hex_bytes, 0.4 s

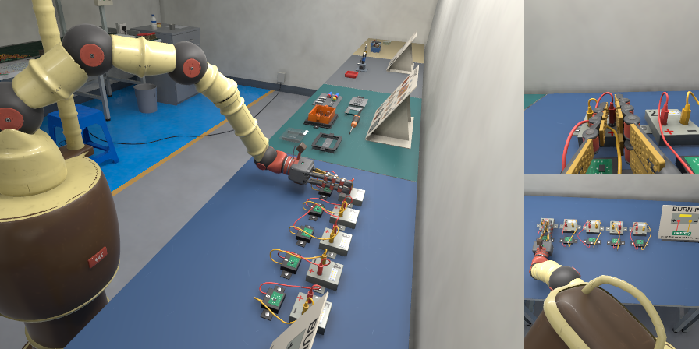R 292 582 962, 92 10 -38, -38 -2 -92, 11. Base. Camera 639, 2 50 87, 100 -5 0

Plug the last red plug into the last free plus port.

77880E7F880B7C97FFFF8800800800
